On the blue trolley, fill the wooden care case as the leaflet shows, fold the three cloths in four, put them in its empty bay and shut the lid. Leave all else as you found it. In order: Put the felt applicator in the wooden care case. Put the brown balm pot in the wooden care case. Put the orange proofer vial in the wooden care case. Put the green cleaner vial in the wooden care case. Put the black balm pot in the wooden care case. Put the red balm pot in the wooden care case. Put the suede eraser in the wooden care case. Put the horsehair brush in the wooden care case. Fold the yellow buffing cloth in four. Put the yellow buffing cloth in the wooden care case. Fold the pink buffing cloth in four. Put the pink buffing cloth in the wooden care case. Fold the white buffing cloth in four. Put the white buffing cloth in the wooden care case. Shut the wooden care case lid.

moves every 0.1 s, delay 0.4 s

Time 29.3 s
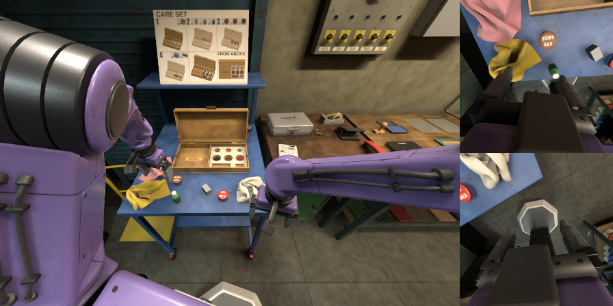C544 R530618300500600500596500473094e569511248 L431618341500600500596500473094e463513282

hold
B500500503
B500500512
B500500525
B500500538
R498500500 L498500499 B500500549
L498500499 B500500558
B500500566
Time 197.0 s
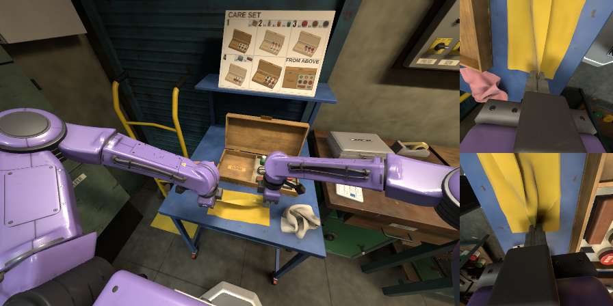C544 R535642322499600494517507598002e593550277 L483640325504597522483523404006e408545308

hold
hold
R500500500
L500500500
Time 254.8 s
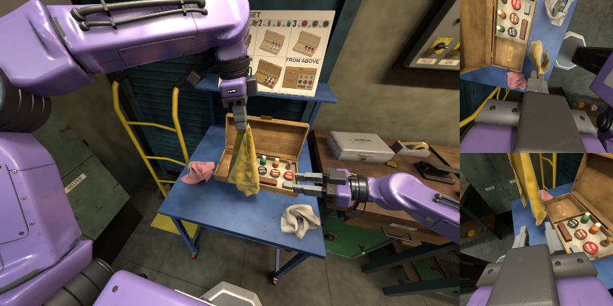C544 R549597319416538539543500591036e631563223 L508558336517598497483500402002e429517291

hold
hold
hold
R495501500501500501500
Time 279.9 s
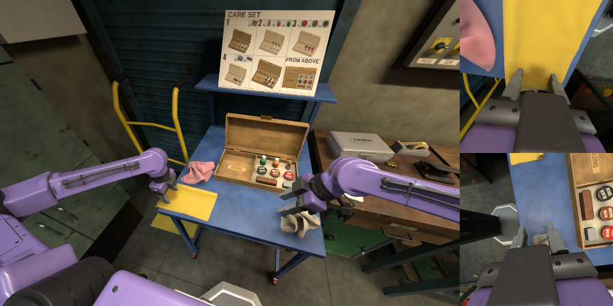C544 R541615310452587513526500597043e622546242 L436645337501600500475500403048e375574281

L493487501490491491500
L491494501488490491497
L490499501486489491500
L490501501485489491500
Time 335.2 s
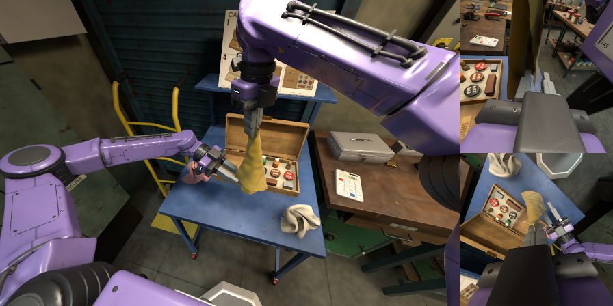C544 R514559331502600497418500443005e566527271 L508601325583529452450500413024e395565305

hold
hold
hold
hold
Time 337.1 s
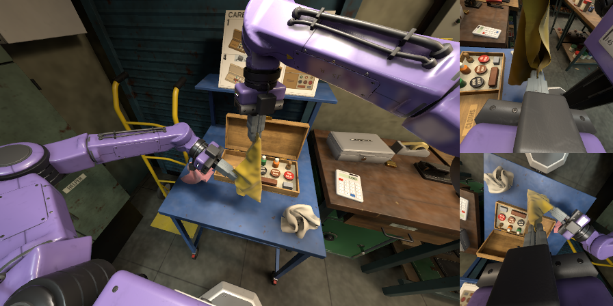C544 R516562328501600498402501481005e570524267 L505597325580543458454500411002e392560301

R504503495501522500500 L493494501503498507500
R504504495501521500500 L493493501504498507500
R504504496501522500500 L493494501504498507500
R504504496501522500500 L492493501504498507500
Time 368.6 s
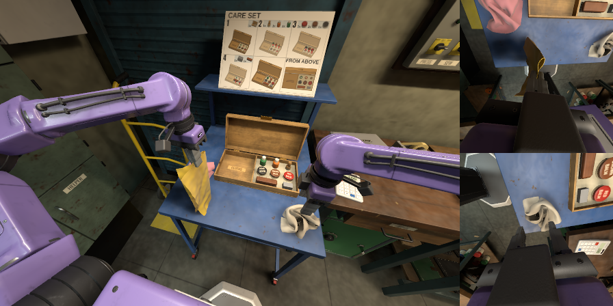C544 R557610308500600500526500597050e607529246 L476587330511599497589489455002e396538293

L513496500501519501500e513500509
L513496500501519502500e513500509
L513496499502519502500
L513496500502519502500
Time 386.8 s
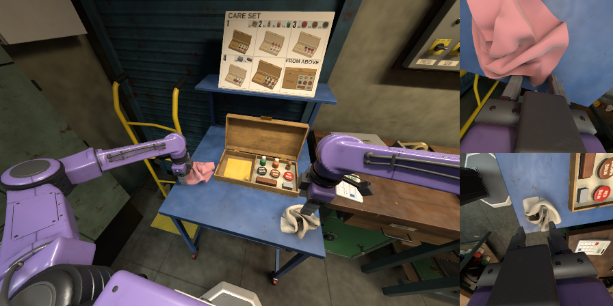C544 R557610308500600500526500597050e608529246 L448648360500600500494500400054e390573302

hold
hold
L500502500500500501495
hold
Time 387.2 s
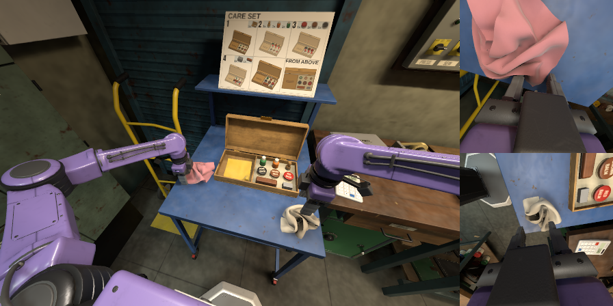C544 R557610308500600500526500597050e608529246 L448648360501600500494500400048e390573302

hold
hold
L499502500500500500495
hold
L499502500500500500495
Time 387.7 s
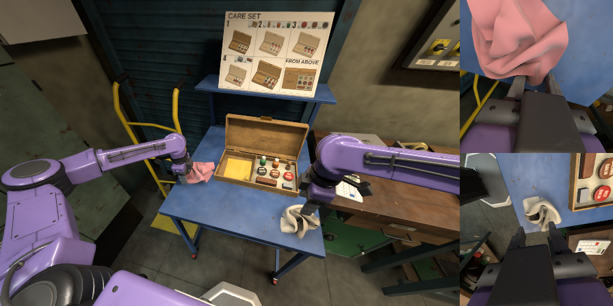C544 R557610308500600500526500597050e608529246 L448648360500600500494500400043e390573302

hold
L500502500501500500495
hold
hold
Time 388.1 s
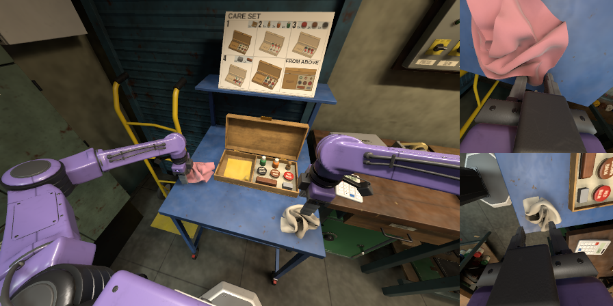C544 R557610308500600500526500597050e608529246 L448648360500600500494500400033e390573302

L500502500500500501500
hold
L500502500500500501494
hold
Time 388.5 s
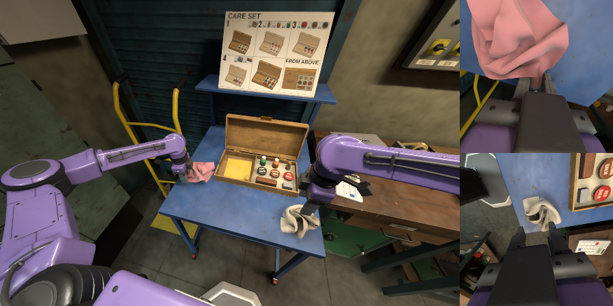C544 R557610308500600500526500597050e608529246 L448648360501600500494500400028e390573302

hold
hold
L499502500500500500495
hold
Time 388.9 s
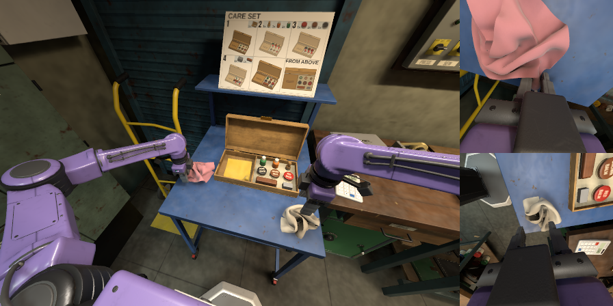C544 R557610308500600500526500597050e608529246 L448648360500600500494500400022e390573302

hold
hold
L500502500500500500495
hold
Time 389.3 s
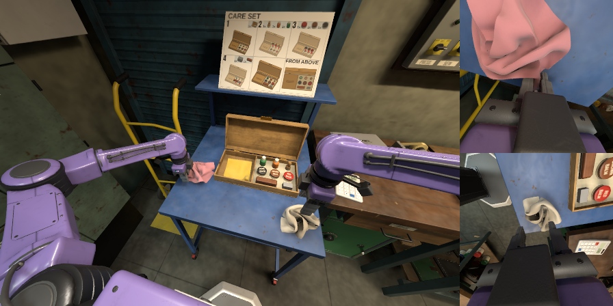C544 R557610308500600500526500597050e608529246 L448648360500600500494500400017e390573302

hold
hold
L500502500500500501496
hold
hold
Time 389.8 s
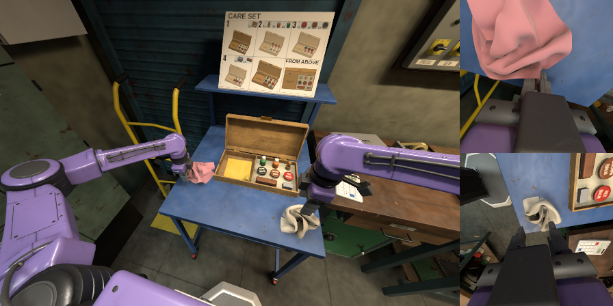C544 R557610308500600500526500597050e608529246 L448648360501600500494501400012e390573302

hold
hold
hold
hold
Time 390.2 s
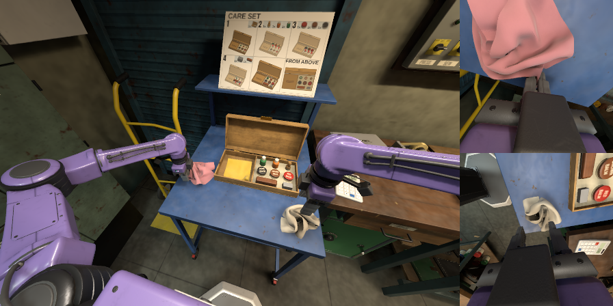C544 R557610308500600500526500597050e608529246 L448648360500600501494501400008e390573302

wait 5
L499502500499500500495
hold
hold
hold
hold
L500501500
hold
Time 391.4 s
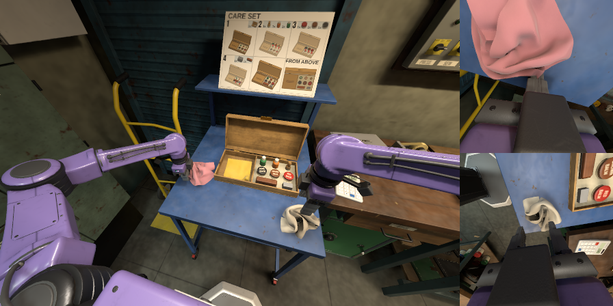C544 R557610308500600500526500597050e608529246 L448648360500600500494500400002e390573302

hold
R500499501500501502500 L501494500
R500499502501501505500 L502487500
R499498503502501509500 L504475501
R499497503503501511500 L505467501
R499496503504501513500 L506461500
R499496503504501513500 L506460500
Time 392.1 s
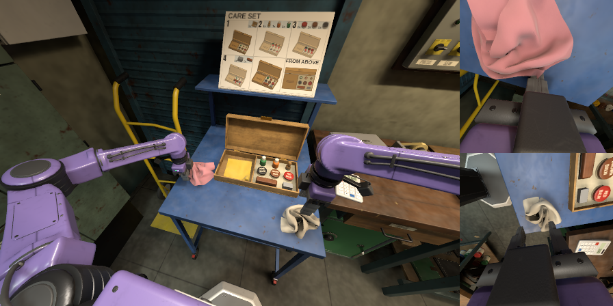C544 R557610308498600501526500596050e609529245 L448646360500600500494500400002e391573302

R499496504504501514500 L505459501
R499496504504501514500 L505460501
R499495504504501514500e518522486 L506460501500500500500
R499495504504501514500 L507460499
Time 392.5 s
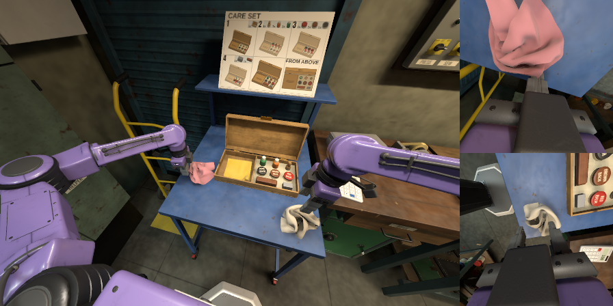C544 R557609309484599505527500596050e614534242 L450634360500600500494500400002e390569302

R499495504504501514500 L507460498
R499495504504501514500 L507459497
R498495504504501514500 L507460497
R497495504504501513500 L508460497e506488502
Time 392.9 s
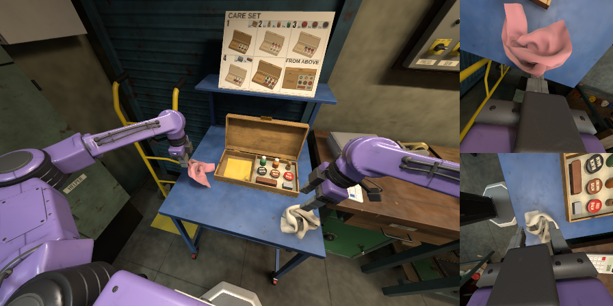C544 R556607311469595509529500596050e620540237 L452620360500600500494500400002e391564302

R497494505505501513500 L508460497e507487502
R496494505505501513500 L508461497
R496494504505501514500 L508460496
R495494504504501514500 L508460496
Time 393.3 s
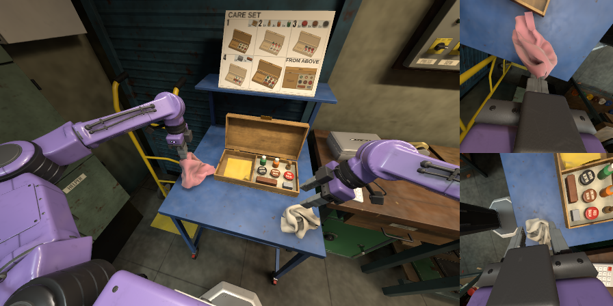C544 R556605312454588514530500596050e625546233 L454607359500600500494500400002e393559302

R496494504504501514500 L508460496
R496493505504501514500 L509461496
R495493505505501514500 L511463495
R495493505505501514497 L514464493500501499500
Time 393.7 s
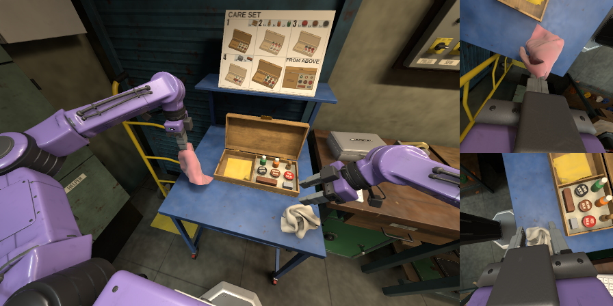C544 R554603314441579519531500595050e628552230 L457593358500600500494500400002e396553303

R496494504505501513500 L518466491500502499500e513483501
R496493504505501513500 L521467490500502498500e514485502
R496493504505501514500 L523468490500502498500
R496493505504501514500 L524469490500502498500
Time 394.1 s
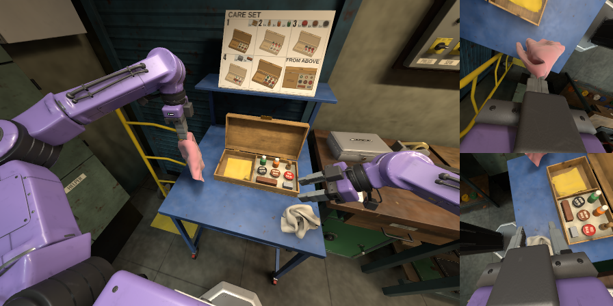C544 R553601315430567524532500595047e630557228 L461580357500600500494500400002e400546302

R496493504504501514500 L525469489500502498500
R497493504504501513500 L525469489500503498500
R497494503504501511500 L526471488499503498500
R498495503503501509500 L527474488499503497500
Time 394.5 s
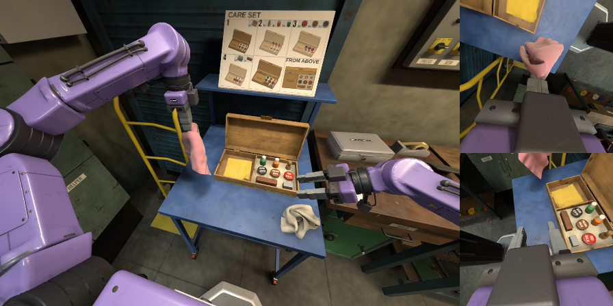C544 R551599317421554528533499594047e631561226 L468569353502600500491500400002e405541303

L530478487499502497500
L533482487500502496500e519490502
L535486486500502496500e519493503
L537489486500503496500
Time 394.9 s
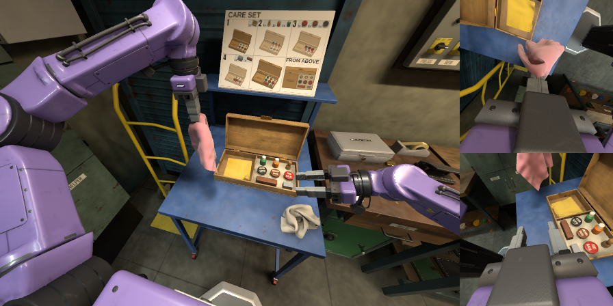C544 R550597318414541531534500594047e632565225 L477559349504600499488500401002e412534302

L538490485499503496500
L537491486499502496500
L532492488499502496500
L524494490
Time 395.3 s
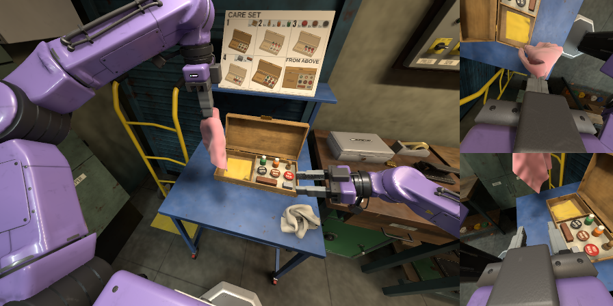C544 R550596318414539531534500594047e632565225 L488554345509600499485500401002e418530303

L514496494500501497500
hold
hold
hold
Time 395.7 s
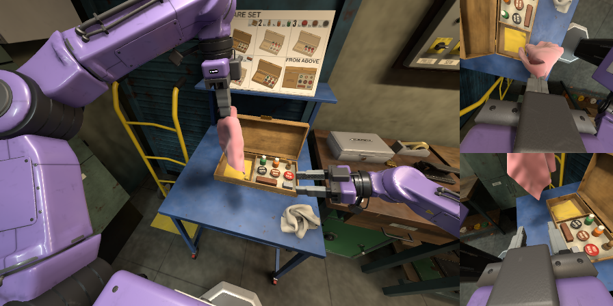C544 R550596318414539531534500594047e632565225 L499551341512599497483500401002e425528303

L500500500
hold
hold
hold
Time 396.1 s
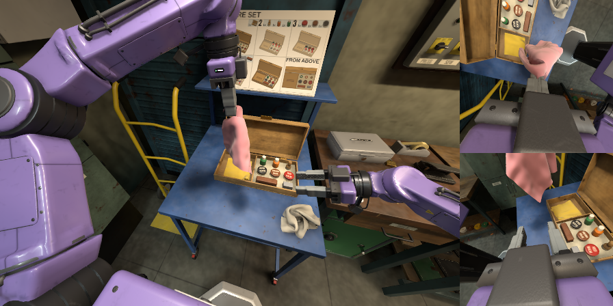C544 R550596318414539531534500594047e632565225 L501550340514599498483500402002e426528303

hold
hold
hold
hold
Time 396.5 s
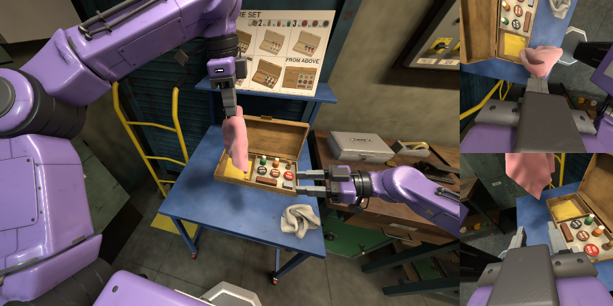C544 R550596318414539531534500594047e632565225 L501550340514599498483500402002e425528303

hold
hold
hold
hold
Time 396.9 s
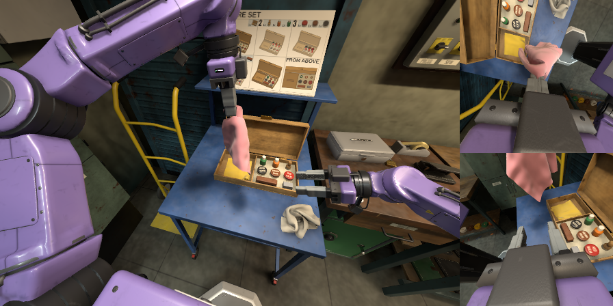C544 R550596318414539531534500594047e632565225 L501550340514599498483500402002e425528303

hold
hold
hold
hold
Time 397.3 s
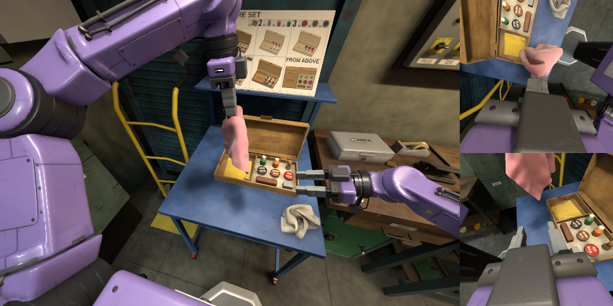C544 R550596318414539531534500594047e632565225 L501550340514599498483500402002e425528303

hold
hold
hold
hold
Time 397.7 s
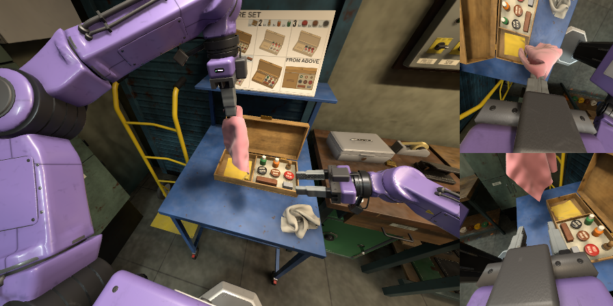C544 R550596318414539531534500594047e632565225 L501550340514599498483500402002e425528303

hold
hold
hold
hold
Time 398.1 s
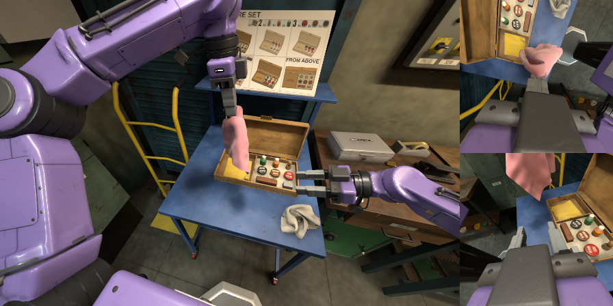C544 R550596318414539531534500594047e632565225 L501550340514599498483500402002e425528303

hold
hold
hold
hold
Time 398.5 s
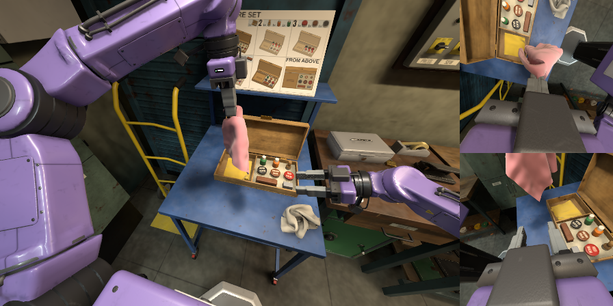C544 R550596318414539531534500594047e632565225 L501550340514599498483500402002e425528303

hold
hold
hold
hold
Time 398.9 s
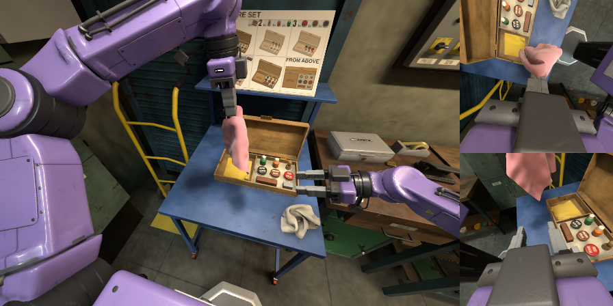C544 R550596318414539531534500594047e632565225 L501550340514599498483500402002e425528303

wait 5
L500500500500501500500
L500500500500502500500
L500500500500504500500
L500500500500506500500
L501501500500508500500
L501501500500510499500e500506506
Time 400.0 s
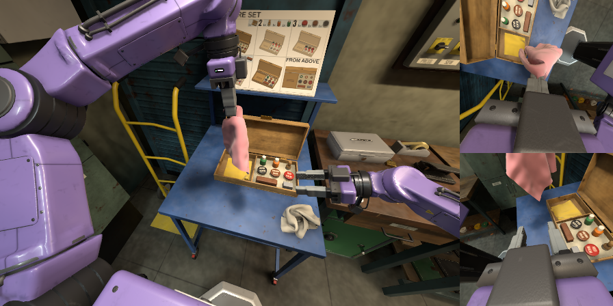C544 R550596318414539531534500594047e632565225 L501550340514599498482500402002e426528303

L501501500501512499500
L501501500501515499500
L501502500501517499500
L501502500501519499500
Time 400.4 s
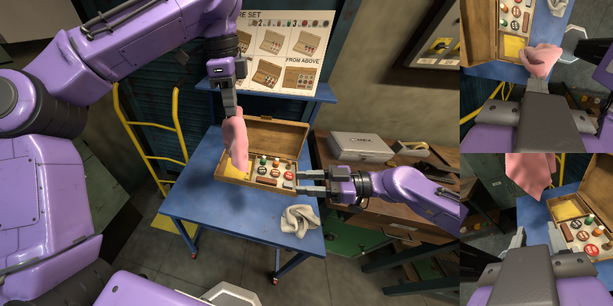C544 R550596318414539531534500594047e632565225 L501551340514599496475500403002e426529304

L502502500501521498500
L501502500501522498500
L501502500501522498500e503510508
L501502500501522499500
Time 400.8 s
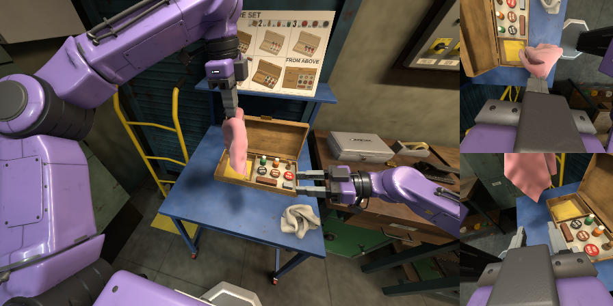C544 R550596318414539531534500594047e632565225 L502551340514599495459501409002e426531306

L502502500501522499500
L502502500501523499500
L502502500501522498500
L501503500502523498500
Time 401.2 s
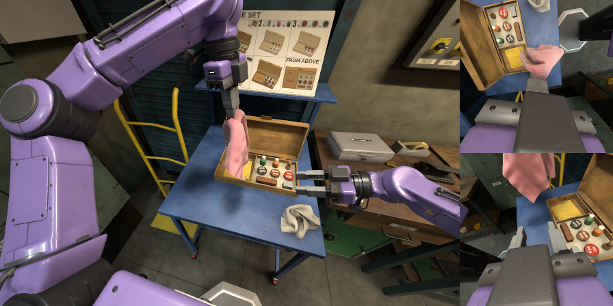C544 R550596318414539531534500594047e632565225 L502552340515599492437504422002e427534308

L501503500502522498500
L501503500502522499500
L501502500502522499500
L501502501502523499500
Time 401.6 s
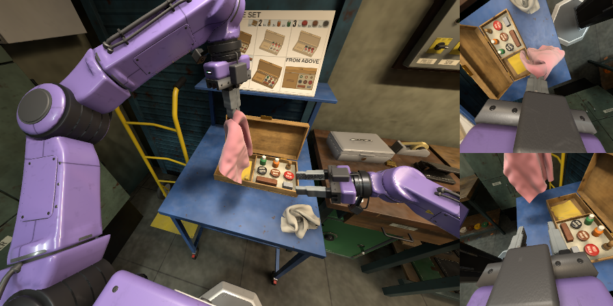C544 R550596318414539531534500594047e632565225 L503553340514598490419505441002e428536310

L501502501502523499500
L501502501502522499500e503501501
L501502501503522498500e502498500
L501502501503522498500
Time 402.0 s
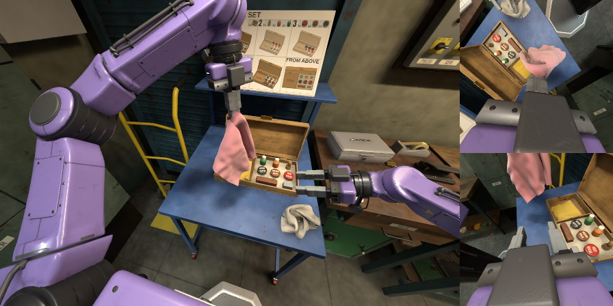C544 R550596318414539531534500594047e632565225 L503554340513599489407508464002e430538312

L501502500503522499500e502497498
L501502500503522499500
L501502501503522499500e502498499
L502502501503522499500
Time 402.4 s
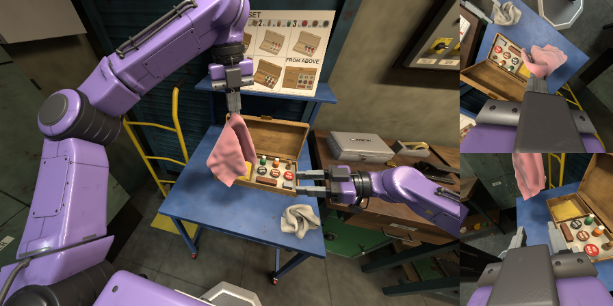C544 R550596318414539531534500594047e632565225 L503555341511599488401510490002e431538312

L501502501503522499500
L501502501503522499500e502500500
L501503501503522499500
L501503501504522499500e500497498
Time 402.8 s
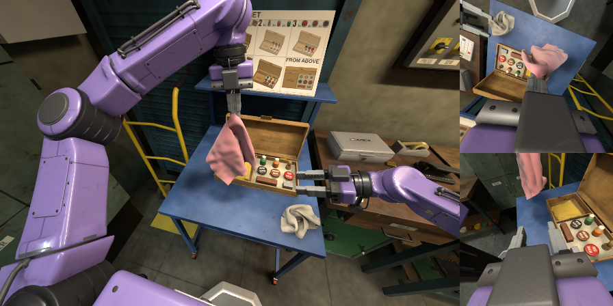C544 R550596318414539531534500594047e632565225 L504555341510599489402511516002e432538312

L501502501504522499500
L501502501504522499500
L501502501504522499500
L501502502504522499500e500502501
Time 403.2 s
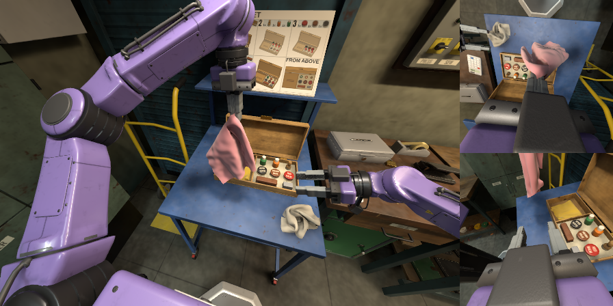C544 R550596318414539531534500594047e632565225 L504556341508599490410511541002e432538312

L501502502504522499500
L501502501504521499500e500500501
L502502500503519499500
L501502501503517499500e499498499
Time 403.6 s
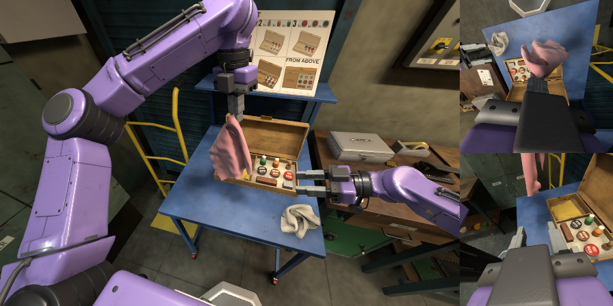C544 R550596318414539531534500594047e632565225 L505557342507600493423510564002e433539313

L501502501503515499500
L501501501503513499500
L501500500502511500500
L500500501502508500500
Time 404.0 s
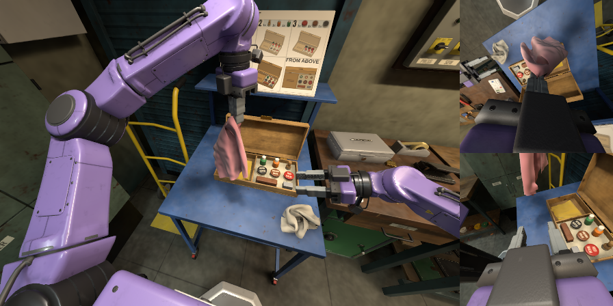C544 R550596318414539531534500594047e632565225 L505558342507600496441508580002e433539313

L500501501501506500500
L500501500501504500500
hold
hold
